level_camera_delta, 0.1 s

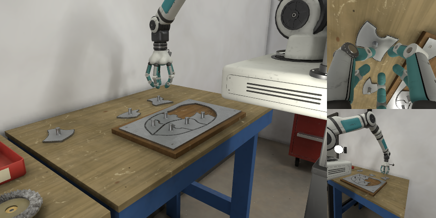R -15 289 1188, 0 100 -1, 22 -1 -98, 49, tips 0 -32 146, 31 -10 146, 19 26 146, -19 26 147, -31 -10 147. Base. Camera 380, 0 32 95, 100 1 0

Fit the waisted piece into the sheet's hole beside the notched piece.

R490500518501501500499t500500501i500500500m500500500r500500500l500500500 B500500500
